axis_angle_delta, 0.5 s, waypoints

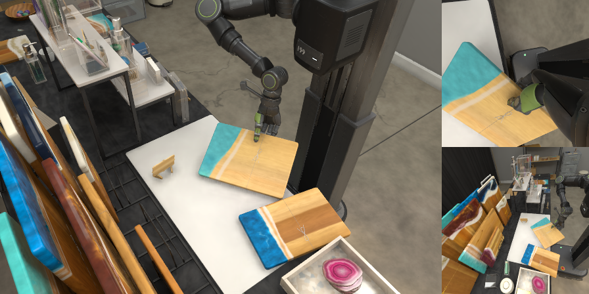R 272 -17 72, 64 44 -63, -52 -36 -78, 13, tips 17 37 112, 25 71 114, 9 62 116, -11 65 111, -28 75 99. Camera 884 635 961, -40 -56 -72, -82 57 1

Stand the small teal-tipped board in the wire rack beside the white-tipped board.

position: 4.2 3.1 6.6; rotation: -0.57 0.82 -0.02 19.7; gripper: 0.0; thumb: 0.4 2.7 -1.3; index: -0.1 -0.8 -0.1; middle: -0.4 -1.5 -0.7; ring: 0.0 -0.4 -0.1; little: 0.0 0.0 0.0
